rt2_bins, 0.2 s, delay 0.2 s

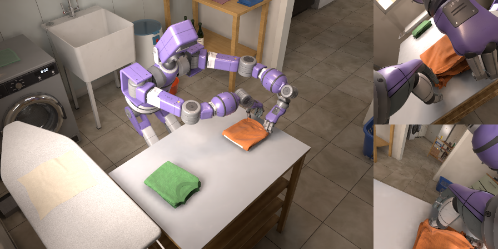R 474 284 852, -1 4 -100, 18 98 4, 29, tips 15 25 125, 21 68 125, 4 69 125, -12 69 122. L 602 271 852, 0 7 -100, 7 99 7, 28, tips 15 -25 124, 21 -68 125, 4 -68 125, -13 -68 122. Base. Camera 1299 -953 2102, -56 49 -67, 69 73 -3

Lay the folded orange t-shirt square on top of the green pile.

0 126 128 141 123 129 128 179 128 128 128 128 128 128 128 128 128 128 128 128 128 129 140 120 129 128 182 128 128 128 128 128 128 128 128 128 128 128 128 128 128 128
